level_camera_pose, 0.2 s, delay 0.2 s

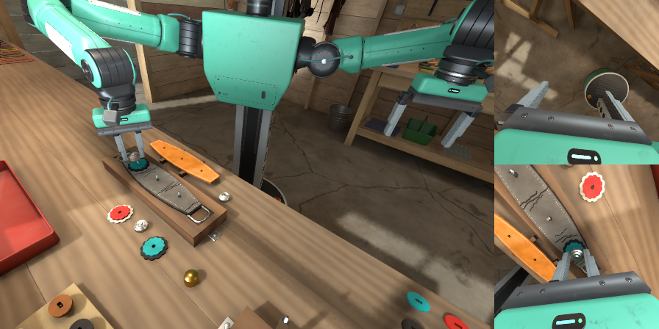R -263 346 473, 0 100 1, -89 1 -46, 28. L 398 214 434, 0 100 0, -96 0 27, 110. Base. Camera 430, 5 60 80, 100 -8 0
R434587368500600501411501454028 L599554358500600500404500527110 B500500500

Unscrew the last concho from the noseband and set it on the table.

R424590355500600500402500521000
